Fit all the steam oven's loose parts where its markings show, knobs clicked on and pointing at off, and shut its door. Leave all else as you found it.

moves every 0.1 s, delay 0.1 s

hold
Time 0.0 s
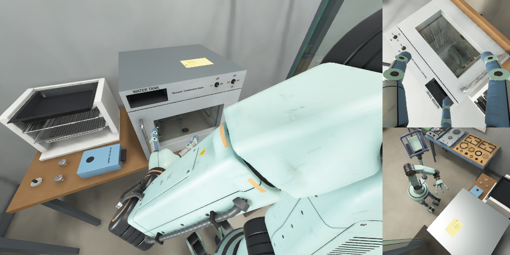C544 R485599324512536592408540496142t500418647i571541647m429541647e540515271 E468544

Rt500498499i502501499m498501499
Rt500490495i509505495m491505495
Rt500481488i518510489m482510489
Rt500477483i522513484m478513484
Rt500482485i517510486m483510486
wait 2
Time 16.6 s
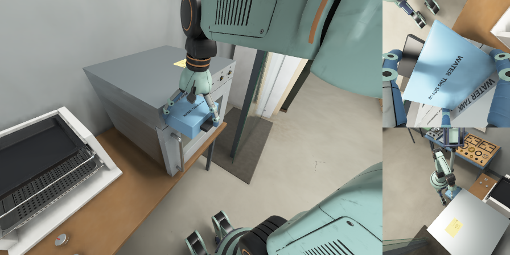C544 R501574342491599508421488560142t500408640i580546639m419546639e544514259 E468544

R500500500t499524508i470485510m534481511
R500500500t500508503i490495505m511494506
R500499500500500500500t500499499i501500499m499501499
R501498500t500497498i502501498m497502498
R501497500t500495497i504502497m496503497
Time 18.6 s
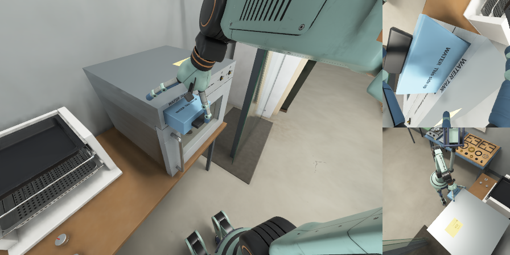C544 R489567352463588529431453554142t500391627i595554629m406555630e546514252 E468544

R472501523
R476500519
R481500515
R487500510
R490500507t500499500
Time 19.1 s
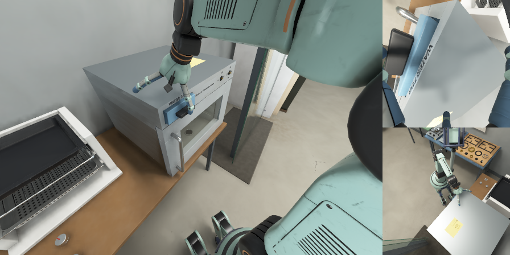C544 R478567361462588529431452554142t500392627i595554629m406555630e542514264 E468544

R492500506
R493500506
hold
hold
hold
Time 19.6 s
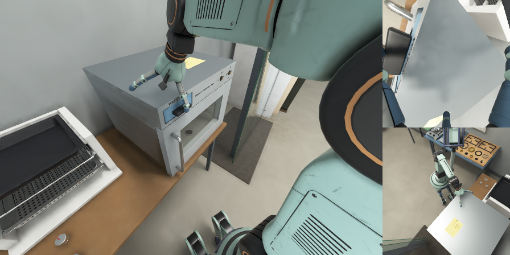C544 R475567363462588529431452554142t500390626i595554629m406555630e540515268 E468544

R508498494i494497504m506496504
R517494486i488494509m511493509
R521490476501499500500i488494508m511493508
R516489468501499498500i490494508m510494508
R496488464501498496500i491495507m510494507
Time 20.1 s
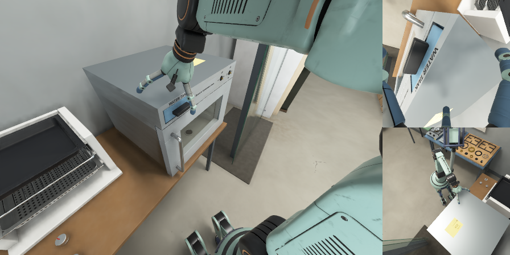C544 R482563353463588530430452553142t500391627i583548638m417548638e545514257 E468544

R475489464502497495500i490494508m511494508
R464492464502497495500i489494507m511494506
R462494463501497496500i488493505m510494504
R462498463500496496500i488493502m510494502
R462504463499496497500i490494501m512493501
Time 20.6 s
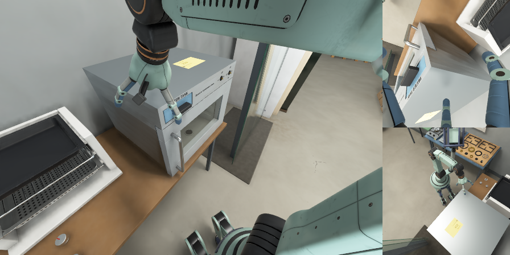C544 R467559335468589532424456548142t500391627i570540646m431540646e553514258 E468544

R462511464498497497500i490494500m511494500
R463515464498497496500i490494500m510494500
R464521465497497496500i490494500m510494500
R466526466496497496500i490494500m510494500
R469529468496498496500i490494500m510494500
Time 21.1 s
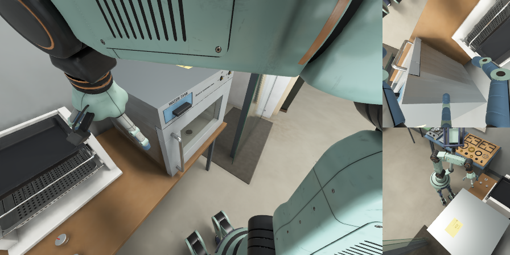C544 R445569312475593526418465544137t500391627i553530647m449530647e544515269 E468544

R470532468496498496500i490494500m510494500
R472534469496498496500i490494500m510494500
R473536471496498497500i490494500m510494500
R475538472496499497500i490494500m510494500
R476539472496499496500t500503502i496498499m503498499
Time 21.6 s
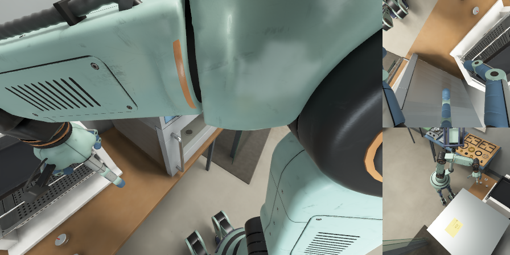C544 R430588295482596520414475544115t500391627i538522647m463521647e528517272 E468544

R476540472496499496500t500513508i485492496m515492496
R477541473495500497500t500511509i496498500m503498500
R479542475495500497500t500512510
R479543475496500497500t500514511
R479543475496500497500t500522511
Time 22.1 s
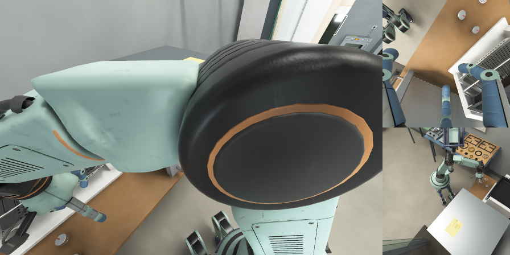C544 R418611280489599512412485546095t500406640i531518646m469518646e509524271 E468544

R480543475496500497500t500529507
R479543475496501497500t500525503
R479542475496501498500t500521500
R478542475496500498500t500518500
R478542475496500498500t500516500
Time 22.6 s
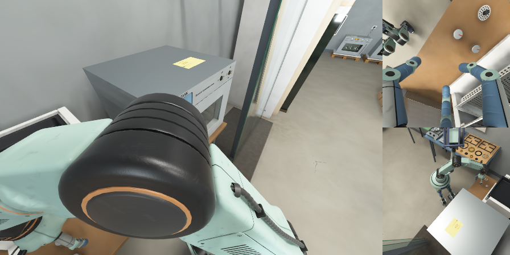C544 R408633267495600506412493548073t500440647i532518647m468518647e493533269 E468544

R478538475497500498500t500513500
R479533477497499498500t500512500
R483526481497499498500t500506499i497498499m503499499
R488519486t500513497i483490494m517490494
R494509493499500500500t500505500i501500500m500501500
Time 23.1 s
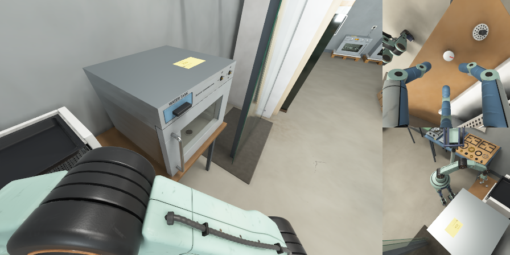C544 R398651255500600501412500547059t500458646i531518646m469518646e476548264 E468544

Rt500509499i493496498m507496498
Rt500499502i509506503m491506503
hold
Rt500497501i507504502m493504502
hold
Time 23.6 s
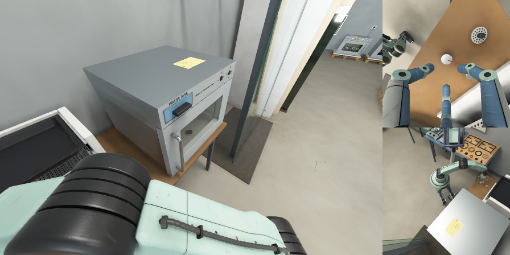C544 R397652254500600500412500547055t500464647i531518647m470518647e474550263 E468544

R500508499500503500500
R499521497500508500500
R499532496500511500500
R499536497500510500500
R499535498500508500500
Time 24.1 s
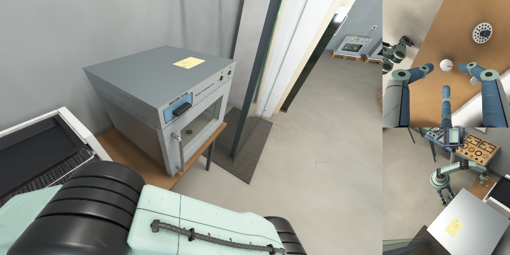C544 R396662253500600500418500557057t500463647i532518647m468518647e471554263 E468544

R499528498
R500518499
hold
hold
hold
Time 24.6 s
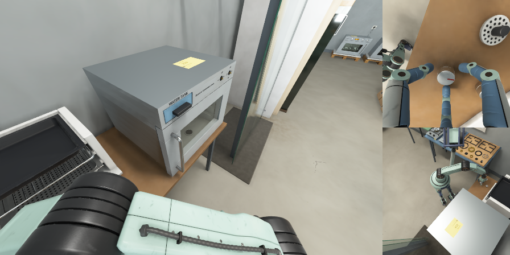C544 R396673252500600500421500562057t500463647i532518647m468518647e467560262 E468544

R500500500
Rt500506500i495497500m505497500
Rt500512500i489494500m511494500
Rt500512500m511494500
Rt500505499i494496498m506496498
Rt500518493i478487489m522487489
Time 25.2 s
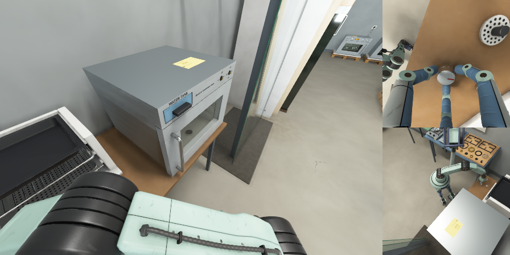C544 R396673252500600500421500562036t500474647i523513647m477514647e467560262 E468544

Rt500522489i474485484m527484484
Ri475486486
Rt500521489i475486485m526485484
Rt500521490
Ri474486485m526484484
Rt500522489i473486484m526484483
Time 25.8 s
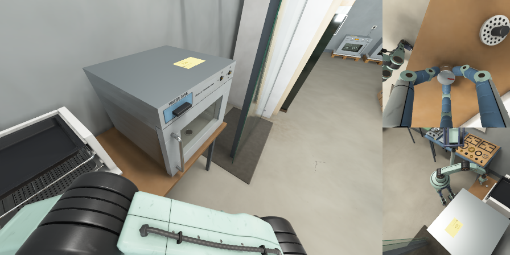C544 R396673252500600500421500561029t500477645i520511645m480512645e467560262 E468544

R500498500i473485483m527483483
R500488500t500523488i472485482m528483481
R502476502i472484482m529483481
R507464507500500501500t500524488
R511457514500499502500t500525486i469483479m531482478
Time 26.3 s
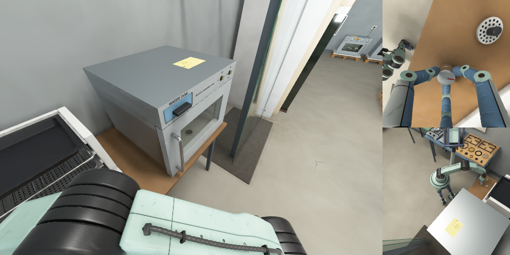C544 R397668253500600500421500561029t500477645i519511645m480512645e469557262 E468544

R517457521500499503500t500527485i467482477m533480476
R521458526500499504500
R522458528500499505500
R521457527500499505500i468482477
R520456526500499505500
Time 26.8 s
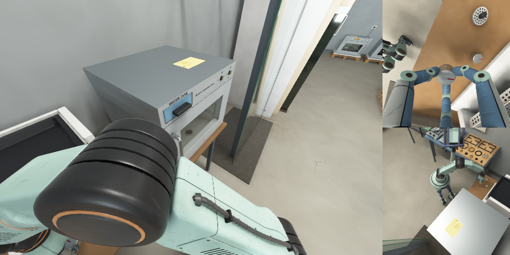C544 R405644264492600500420494560029t500477645i519511645m480512645e486538269 E468544

R519456526500499505500
R518456527499499506500
R518456527499500506500
R517457526499500506500
R517456527499500506500
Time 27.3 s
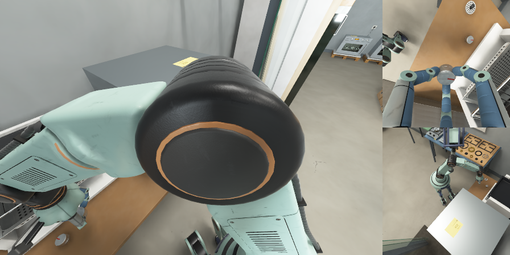C544 R416618280479598498421484559029t500477645i519511645m480512645e512523274 E468544

R517457527499500506500
R517457528499500506500
R518458528499500506500
R518458529499501506500
R519459529500501507500
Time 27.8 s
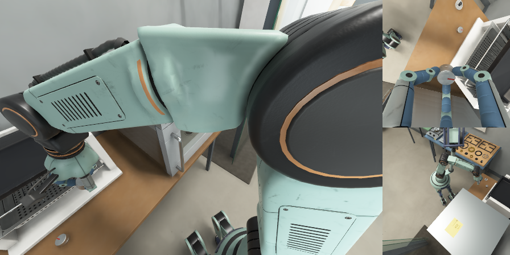C544 R426594296467594496423476560029t500477645i519511645m480512645e530517274 E468544

R521460529500500507500
R522460530500500507500
R523462530500500506500
R524463531501500506500
R526464532501500507500
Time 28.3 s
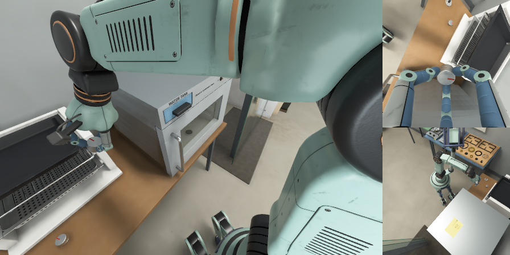C544 R437571312455589496427466560029t500477645i519511645m480512645e541515269 E468544

R528466533502500507500
R529469533502500506500i468483478m532481477
R530471533503500506500
R531474534503501507500
R532477535503501506500
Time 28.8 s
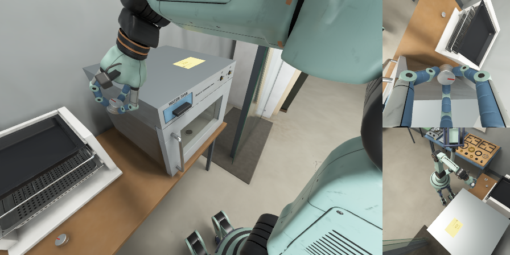C544 R451555329445583498432456558029t500478645i519511645m480512645e543514266 E468544

R534481536504501506500
R536485538504501506500
R536488537504501506500
R537491536504502506500
R539494536504502506500
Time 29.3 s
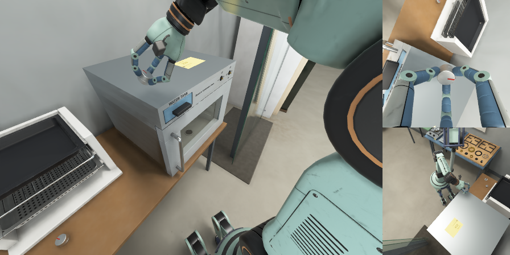C544 R470545350434575504439444556029t500478645i519511645m480512645e540515267 E468544

R541497536504502506500
R541500534504503506500
R542502532504503506500
R543503531504503506500
R545505531505504507500
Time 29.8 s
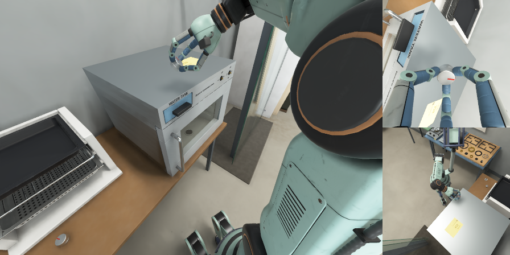C544 R492543369426566512449433554029t500478645i519511645m480512645e539516276 E468544

R545506529505504508500
R546508526505504508500
R546509526505505507500
R546510524505505508500
R547512522506505508500
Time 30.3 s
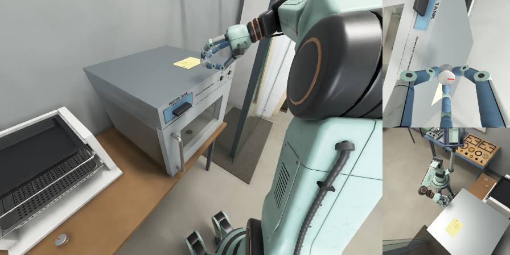C544 R520546387418552525465421550029t500478645i519511645m480512645e546520289 E468544

R548514521507506508500
R548515520507506509500
R548517519508507510500
R547520519508507510500
R545523519508507510500
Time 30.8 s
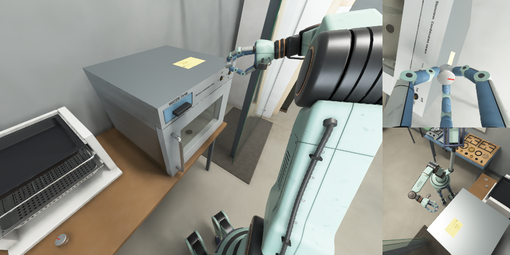C544 R547554399415532541485410541029t500478645i519511645m480512645e558525300 E468544

R543526519509508510500
R539530520509509511500
R534534521509509511500
R522534523508509509500
R509531525507508508500
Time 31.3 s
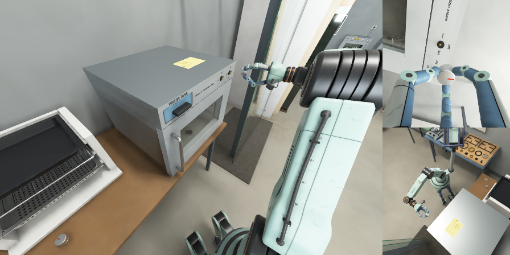C544 R567568409417510555507404528029t500478645i519511645m480512645e569533309 E468544

R495519522504505505500
R487506516
R489500508
hold
hold
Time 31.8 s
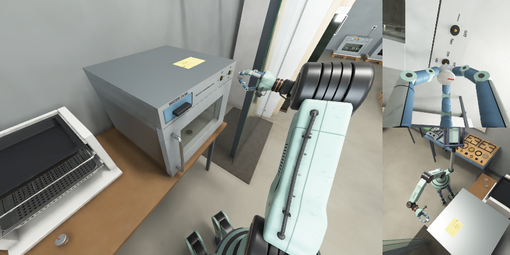C544 R566576419421500562516404521029t500478645i519511645m480512645e570539316 E468544

hold
R495500504497500501500
R490500509494500502500
R487500512494499502500
R487500511495499502500
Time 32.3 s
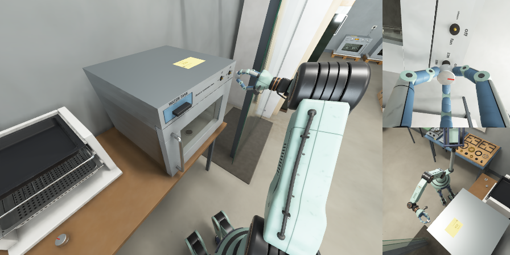C544 R563576422421502562518405526029t500478645i519511645m480512645e569539316 E468544

R489500509
R491500507
R495500504
hold
hold
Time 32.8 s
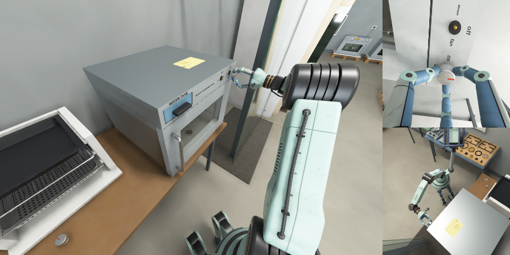C544 R558576426421503561519406529029t500478645i519511645m480512645e567540318 E468544

R500500500
R498500502
R496500503
R495500503m533481477
R496500504
R496499504
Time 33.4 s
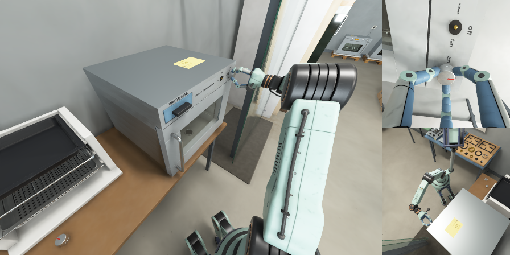C544 R557577427421503561519406529029t500477645i519511645m480512645e567541319 E468544

R495499504
R494500505
R492500506
R490500508
R489499509i468482477m533481477
